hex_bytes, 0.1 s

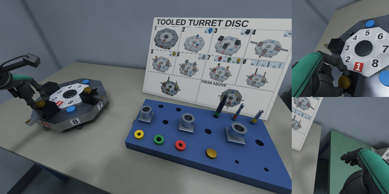R 472 78 85, -1 100 0, 67 0 74, 96, tips 15 -12 123, 21 106 124, 4 106 125, -13 107 122, -28 104 102. L -403 283 330, 0 100 0, 45 0 -89, 5, tips 0 -32 124, 32 -60 126, 7 -45 69, -10 -42 63, -22 -41 56. Base. Head 17 32. Camera 384, -3 65 76, 100 5 0

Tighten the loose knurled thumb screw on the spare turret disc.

800800800800800800000800800800800800800800800800800800800800800800800800800800800800DE383C82E7FF7C37D9800800800800800800800800800800800800800800800
